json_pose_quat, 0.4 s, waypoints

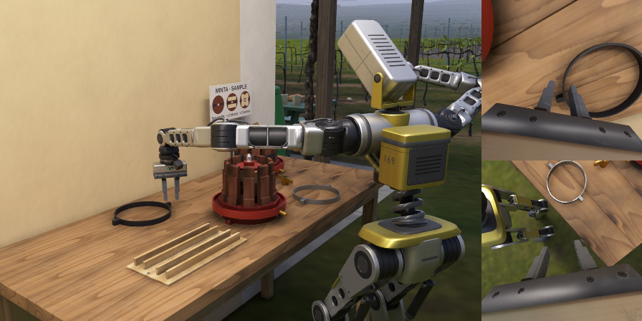R 299 -195 272, 1 32 -95, 100 0 1, 48. L 418 607 60, 0 0 -100, 12 99 0, 28. Base. Camera -1099 970 598, 89 -37 -26, -38 -92 -1
{"right": {"position": [0.299, -0.195, 0.272], "rotation": [0.111, -0.698, -0.698, -0.116], "gripper": 0.048}, "left": {"position": [0.418, 0.607, 0.060], "rotation": [0.001, -0.062, -0.998, 0.001], "gripper": 0.028}, "base": [0.000, 0.000, 0.000]}

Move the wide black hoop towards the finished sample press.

{"left": {"position": [0.419, 0.611, 0.013], "rotation": [-0.001, -0.039, -0.999, 0.000]}}
